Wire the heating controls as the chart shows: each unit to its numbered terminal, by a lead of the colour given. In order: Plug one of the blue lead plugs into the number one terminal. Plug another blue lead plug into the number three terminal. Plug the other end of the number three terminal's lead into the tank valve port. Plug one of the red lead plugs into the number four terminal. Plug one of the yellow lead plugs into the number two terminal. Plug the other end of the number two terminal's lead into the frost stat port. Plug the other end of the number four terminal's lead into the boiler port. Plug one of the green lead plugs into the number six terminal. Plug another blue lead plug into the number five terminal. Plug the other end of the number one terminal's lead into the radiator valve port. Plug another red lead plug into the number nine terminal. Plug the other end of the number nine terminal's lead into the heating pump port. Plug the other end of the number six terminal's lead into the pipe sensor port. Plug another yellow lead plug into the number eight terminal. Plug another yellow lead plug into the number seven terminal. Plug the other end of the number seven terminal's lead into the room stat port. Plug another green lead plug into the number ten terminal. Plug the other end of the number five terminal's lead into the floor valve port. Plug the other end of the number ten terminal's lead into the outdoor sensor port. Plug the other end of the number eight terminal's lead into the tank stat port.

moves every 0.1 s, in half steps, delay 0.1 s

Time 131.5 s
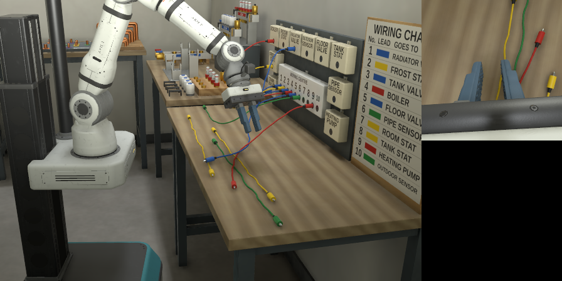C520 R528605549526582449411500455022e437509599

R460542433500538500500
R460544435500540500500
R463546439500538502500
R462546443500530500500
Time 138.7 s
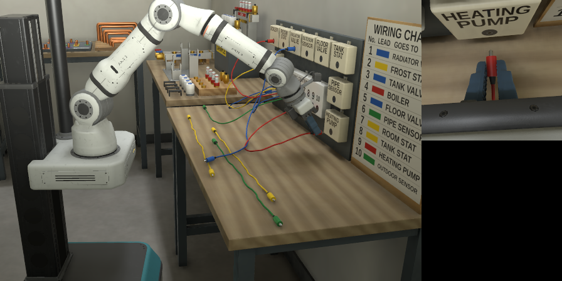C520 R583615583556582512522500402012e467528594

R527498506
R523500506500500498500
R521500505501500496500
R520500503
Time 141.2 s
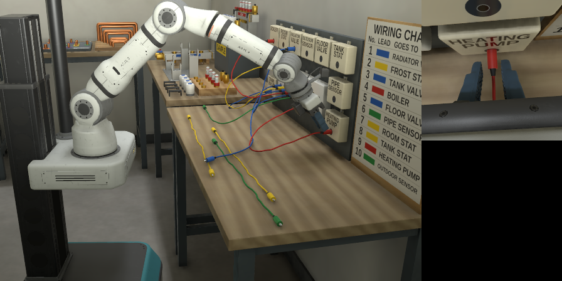C520 R586611584555582513523500403023e468529595

R405474550500474500500
R404480558500470500500
R404488566500470502500
R406490570502470502500
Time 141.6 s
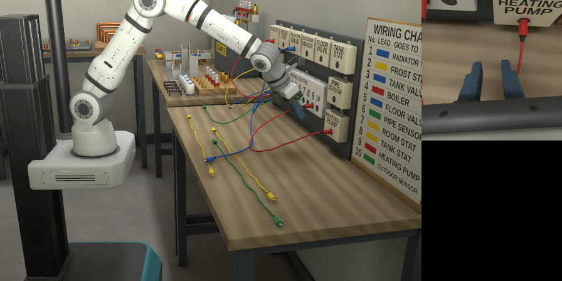C520 R567605593553582522539499408023e454518598

R409492573502468502500
R411492573500468500500
R413494575500470500500
R414496580500470500500
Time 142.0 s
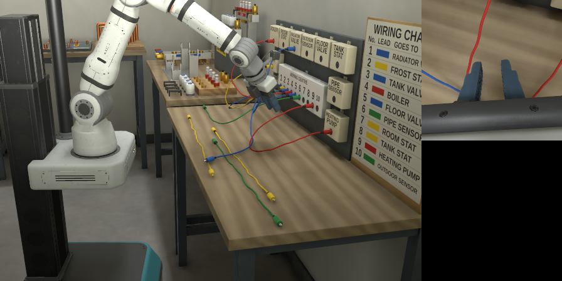C520 R549603607547582532557499418023e441510602

R416498580502468502500
R418500582502468502500
R420500582500470502500
R422500585500470500500
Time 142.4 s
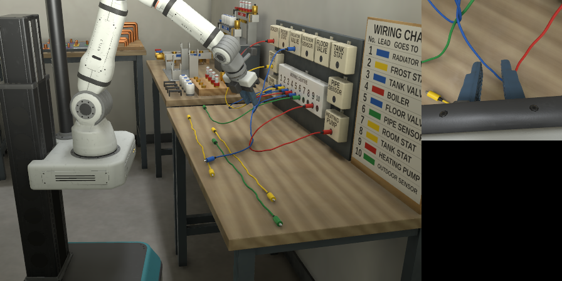C520 R532602624539582542573500432023e430506606

R425502587500470500500
R427504590502470500500
R431506592502470502500
R435506593502470502500
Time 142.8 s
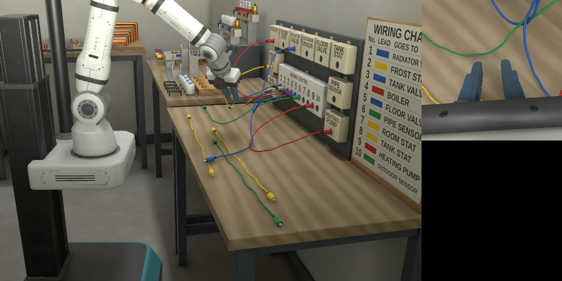C520 R517603642530582549586499449023e422504610

R440510594500468500500
R442512596500468500500
R448514599500470500500
R451518602502470500500
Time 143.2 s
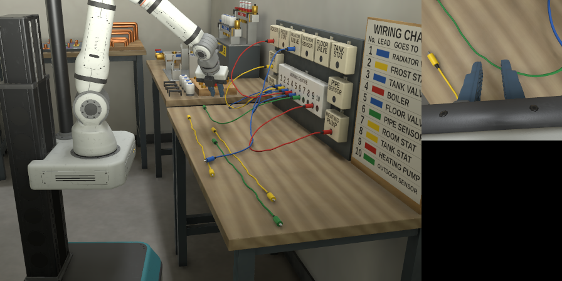C520 R504605661518582554595499469023e419503613

R459520603502470500500
R465524604502470500500
R473526603500470500500
R479532604500470502500
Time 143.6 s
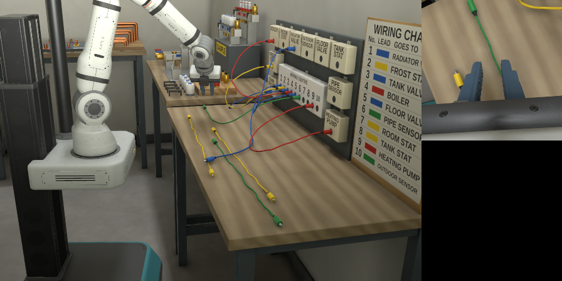C520 R495609682507582557599499489023e423505619

R490536604502470502500
R496540603502470500500
R500540591502476500500
R500538575500482500500
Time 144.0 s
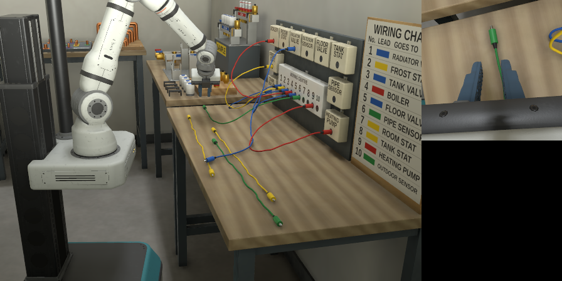C520 R492616703494582557599500510023e434510631

R501524545
hold
hold
R502500498502500500500
